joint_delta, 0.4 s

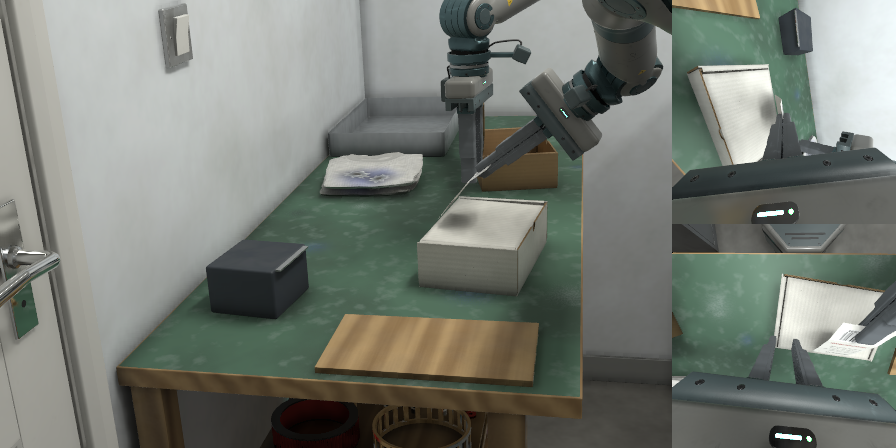R joints 125 21 -126 86 -54 74 59, 652 -136 124, -1 0 -100, 16 99 0, 30. L joints 127 13 -114 125 -123 71 24, 618 -25 164, 78 -12 -61, 60 -9 79, 0. Torso joints 523. Base. Camera 499 1318 543, 25 -91 -32, -97 -24 -7

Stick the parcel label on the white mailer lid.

R500500500500500499500500 L500488507506506511512499 B500500500
